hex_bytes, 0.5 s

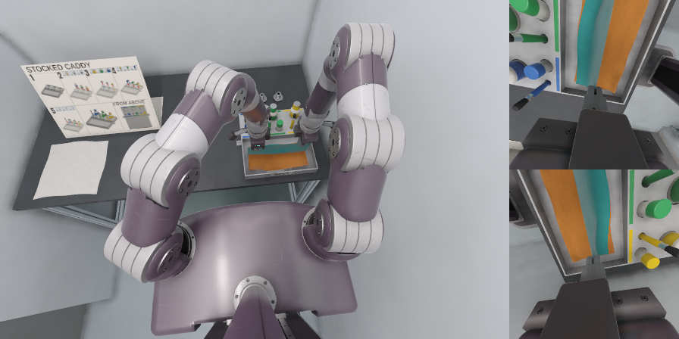R 185 752 449, -1 100 5, -11 -6 99, 2. L 7 752 430, 0 100 6, 9 6 -99, 2. Base. Head -6 66. Camera 854, 0 91 41, 100 0 0

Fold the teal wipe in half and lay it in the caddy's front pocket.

80B6DC92976C815804FFF80A9279268A37F0801FFF800800800800800
